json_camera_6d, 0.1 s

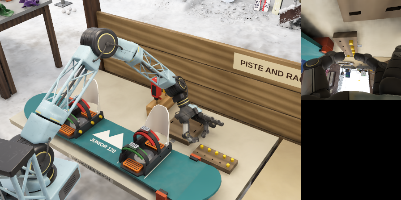R 242 183 1723, 45 89 4, 75 -40 53, 24, tips 0 -29 158, 30 125 157, 0 19 160, -30 125 157. Base. Camera 1239, -6 -81 -58
{"arm": {"position": [0.242, 0.183, 1.723], "rotation": [-0.486, 0.213, 0.848, 0.748, -0.401, 0.530], "gripper": 0.024, "thumb": [0.000, -0.029, 0.158], "index": [0.030, 0.125, 0.157], "middle": [0.000, 0.019, 0.160], "ring": [-0.030, 0.125, 0.157]}, "base": [0.000, 0.000, 0.000]}

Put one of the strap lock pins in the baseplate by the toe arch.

{"arm": {"position": [0.247, 0.196, 1.730], "rotation": [-0.478, 0.219, 0.851, 0.747, -0.407, 0.525], "gripper": 0.019, "thumb": [0.000, -0.024, 0.158], "index": [0.030, 0.125, 0.157], "middle": [0.000, 0.019, 0.160], "ring": [-0.030, 0.125, 0.157]}, "base": [0.000, 0.000, 0.000]}
